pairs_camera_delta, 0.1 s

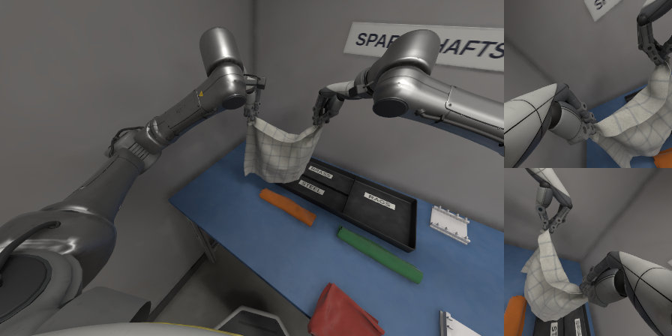R 216 -143 524, -5 62 78, -39 -74 55, 0, tips 20 57 129, 27 61 136, 5 58 135, -11 53 132. L 4 -175 558, 5 62 78, -38 74 -56, 0, tips 17 -42 134, 25 -53 135, 5 -50 135, -11 -51 132. Base. Head 12 44. Camera 635, 0 -72 -70

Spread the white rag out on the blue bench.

R: position x=+2 y=+0 z=-3 rotation rx=-0.2 ry=+0.0 rz=+0.0 thumb thumb_x=+2 thumb_y=+24 thumb_z=-15 index index_x=-6 index_y=-24 index_z=-12 middle middle_x=+1 middle_y=-11 middle_z=-6 ring ring_x=+0 ring_y=+0 ring_z=+0 | L: position x=+1 y=-1 z=-3 rotation rx=-0.2 ry=+0.0 rz=+0.0 thumb thumb_x=+5 thumb_y=-38 thumb_z=-20 index index_x=-7 index_y=+24 index_z=-12 middle middle_x=+0 middle_y=+11 middle_z=-6 ring ring_x=+0 ring_y=-1 ring_z=+0 | base forward=+0 left=+0 turn_left=+0.0 | head pan=-0.2 tilt=+0.1
